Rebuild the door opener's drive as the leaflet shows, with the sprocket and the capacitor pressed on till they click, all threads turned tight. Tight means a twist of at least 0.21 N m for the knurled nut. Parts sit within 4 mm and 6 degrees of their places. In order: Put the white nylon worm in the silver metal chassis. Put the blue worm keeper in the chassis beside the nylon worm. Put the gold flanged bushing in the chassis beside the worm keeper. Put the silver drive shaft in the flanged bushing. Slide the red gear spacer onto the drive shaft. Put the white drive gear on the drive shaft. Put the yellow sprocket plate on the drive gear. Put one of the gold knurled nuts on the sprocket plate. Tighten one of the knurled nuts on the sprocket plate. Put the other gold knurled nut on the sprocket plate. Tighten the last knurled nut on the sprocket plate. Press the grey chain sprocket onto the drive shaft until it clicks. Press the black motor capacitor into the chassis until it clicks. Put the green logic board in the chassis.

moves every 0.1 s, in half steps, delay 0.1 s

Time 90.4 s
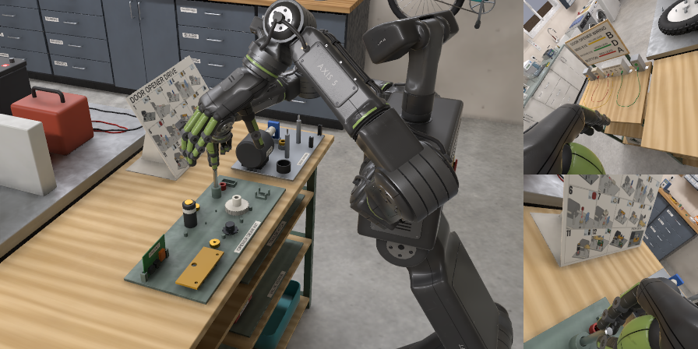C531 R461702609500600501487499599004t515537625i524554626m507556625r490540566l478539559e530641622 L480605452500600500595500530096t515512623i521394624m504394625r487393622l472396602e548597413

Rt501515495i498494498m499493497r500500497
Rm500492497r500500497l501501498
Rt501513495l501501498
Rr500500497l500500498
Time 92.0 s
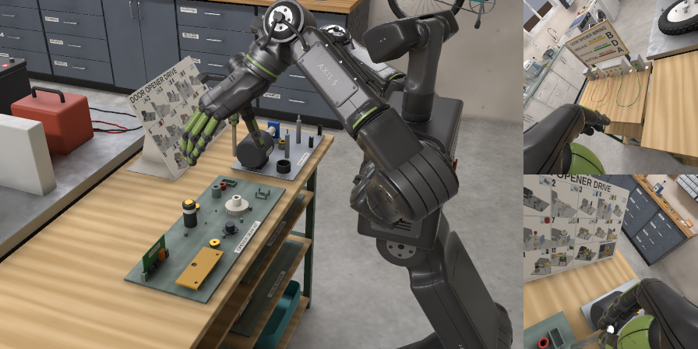C531 R478672624500600501487499599001t516539624i523555626m506556626r490543556l478542551e548620637 L480605453500600500595500530096t515512623i521394624m504394625r487393622l472396602e549597413

R580488593e596508554
R576496600e597516548
R572500603t500517493i498491496e595520540
R568508605e590526532
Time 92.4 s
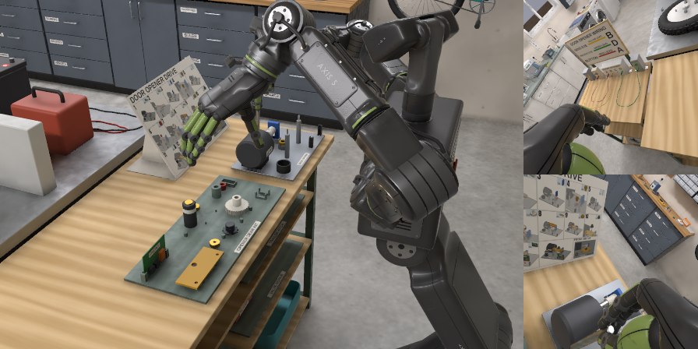C531 R495670644501600500487500599001t516539624i523555626m506556626r490543556l478542551e569621649 L480605453500600500595500530096t515512623i521394624m504394625r487393622l472396602e548597413

R565516606e584532526
R558526606501500498500e572534519
R548538605e561540515
R537552591
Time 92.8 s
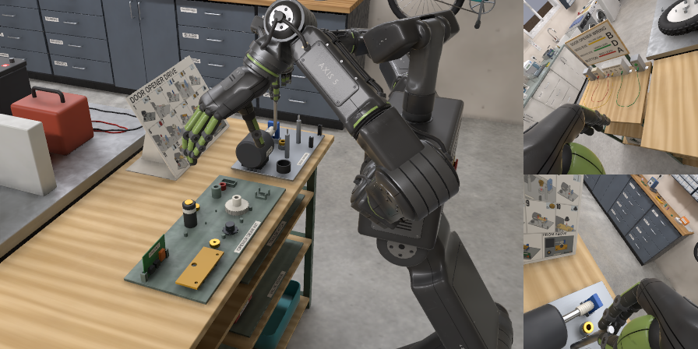C531 R509674667502600499487501599001t516539624i523554625m506556626r490543556l478542551e587627654 L480605453500600500595500530096t515512623i521394624m504394625r487393622l472396602e548597413

R526562571
R513562545
R507552520
R501532503
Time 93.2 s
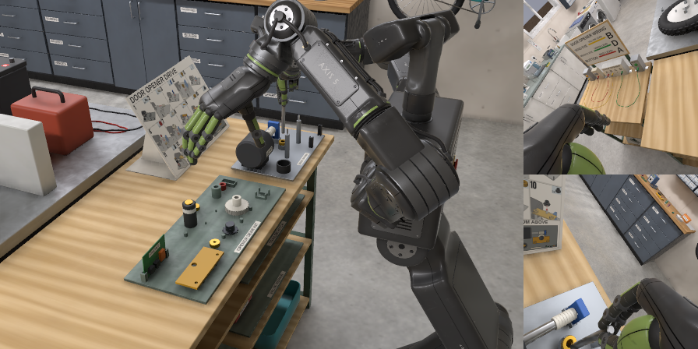C531 R515687683503600499487501599001t515539624i523554625m506556626r490543556l478542551e594635656 L480605453500600500595500530096t515512623i521394624m504394625r487393622l472396602e548597413

R501512498
hold
Rt499517494m500489495
hold
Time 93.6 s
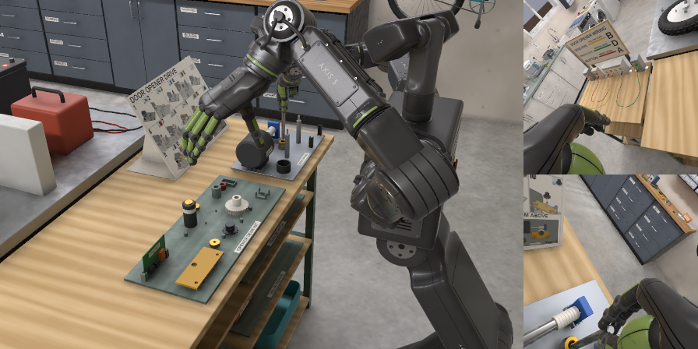C531 R515691684502600500487501599001t515539624i523554625m506556626r490543556l478542551e594636656 L480605453500600500595500530096t515512623i521394624m504394625r487393622l472396602e548597413

R501498498
hold
R498498496
hold
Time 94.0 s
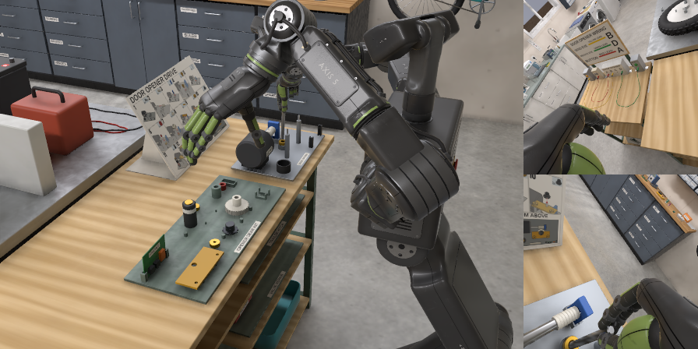C531 R515691683502600500487501599002t515539625i523554625m506556626r490543556l478542551e594636656 L480605453500600500595500530096t515512623i521394624m504394625r487393622l472396602e548597413

hold
hold
R501498498503500499500
R501500498508502495500
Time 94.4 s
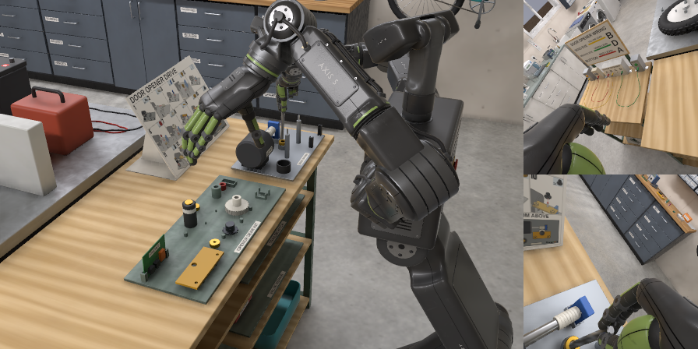C531 R514691683502600500487500599002t515539625i523554625m506556626r490543556l478542551e593636656 L480605453500600500595500530096t515512623i521394624m504394625r487393622l472396602e548597413

R503504499509502493500
R500506500
R501508498
R501506498
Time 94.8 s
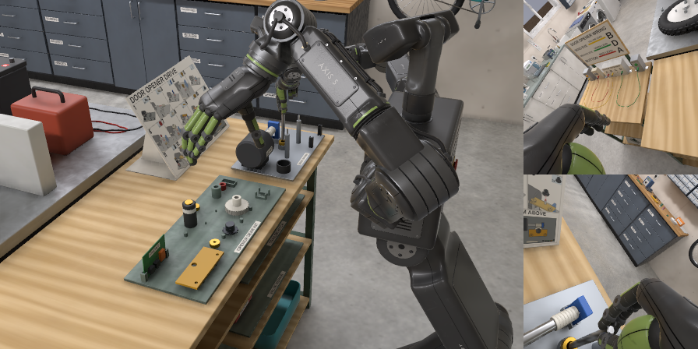C531 R514693683505600504488497599002t515539625i523554625m506556626r490543556l478542551e592636656 L480605453500600500595500530096t515512623i521394624m504394625r487393622l472396602e548597413

R503506499
R502506501
R501506498i499492497m499488493
R501506498
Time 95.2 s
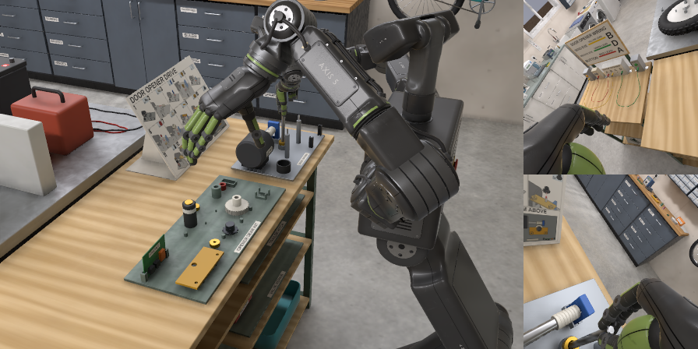C531 R515695684505600504488497599001t515539624i524554625m506556626r490543556l478542551e592637656 L480605453500600500595500530096t515512623i521394624m504394625r487393622l472396602e548597413

R501506498
R501508498
R501508498
R501508498
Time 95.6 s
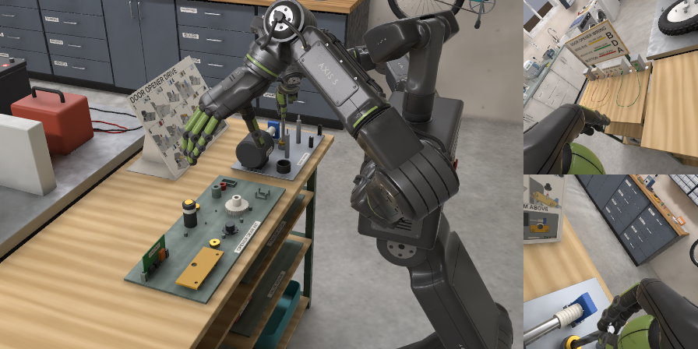C531 R515697683505600504488497599000t515540624i524552625m505556626r490543556l478542551e591637656 L480605453500600500595500530096t515512623i521394624m504394625r487393622l472396602e548597413

R501508498i498495498
R501508498
R501508498
R501508498e500498500
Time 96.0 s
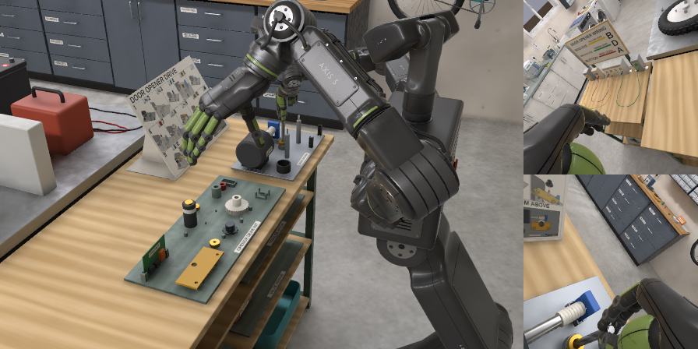C531 R514699683505600504488497599000t515540624i524553625m505556626r490543556l478542551e591638656 L480605453500600500595500530096t515512623i521394624m504394625r487393622l472396602e548597413

R503508499e496496500
R500508500500500500500
R501506498
hold
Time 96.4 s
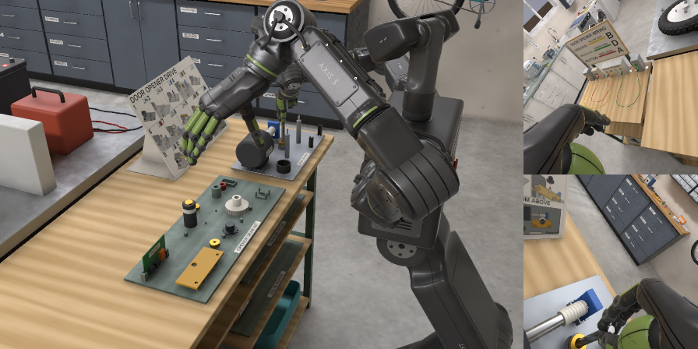C531 R514701683505600504488497599000t515540624i524553625m505556625r490543556l478542551e590638656 L480605453500600500595500530096t515512623i521394624m504394625r487393622l472396602e548597413

hold
hold
R500498500
hold
hold
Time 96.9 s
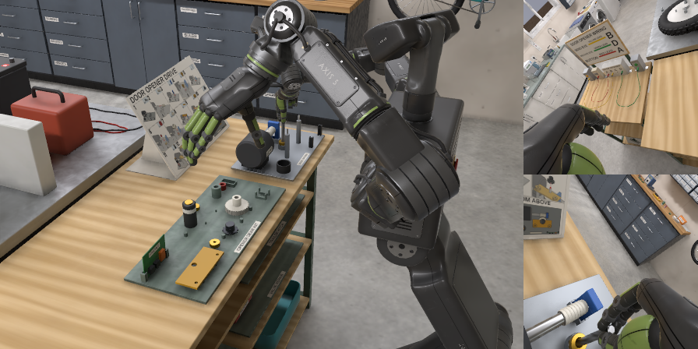C531 R514701683505600504488497599000t515540624i524553625m505556625r490543556l478542551e590638656 L480605453500600500595500530096t515512623i521394624m504394625r487393622l472396602e548597413

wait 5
Rt498515494
R503500499t499507497i499497499m500494497
R503502499500498500500t500499500i500501500m500501500
Rt500498500i500503500m500502500
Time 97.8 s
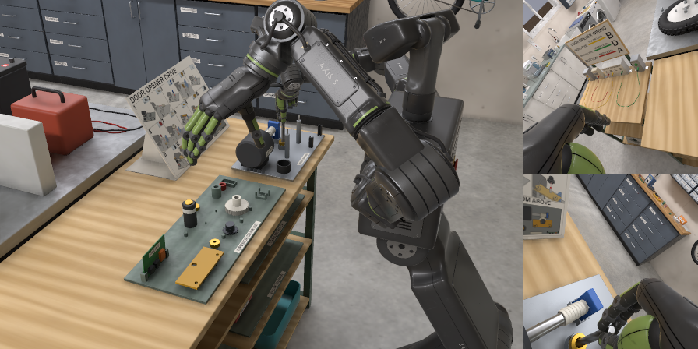C531 R514701683505600504488497599001t515539624i524553625m505557625r490543556l478542551e590638656 L480605453500600500595500530096t515512623i521394624m504394625r487393622l472396602e548597413

Rt500496500i500505500m500504500
Rt500494500i500506500m500505500r500499502l500499502
Ri500506501m501504500r500497504l501498503
Rt500498500i500503501m501500500r500498506l501498505
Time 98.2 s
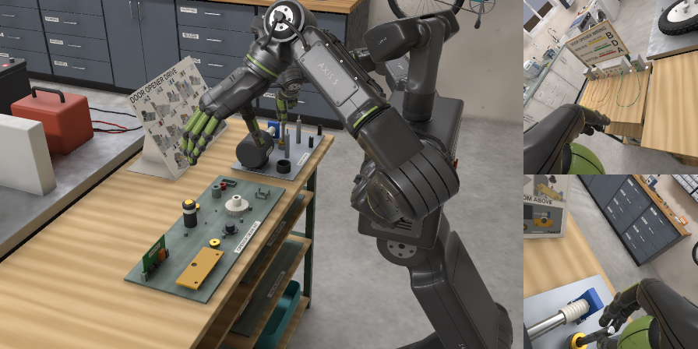C531 R515702683505600504487497599012t515534624i524559625m505562626r490542557l478541552e591638656 L480605453500600500595500530096t515512623i521394624m504394625r487393622l472396602e548597413

R501498498r500499503l500500504
Rr500500502l500500503
R501492498t500492500i500508500m501508500r500500502
R501474498t500490500i500510500m501510500l500500502
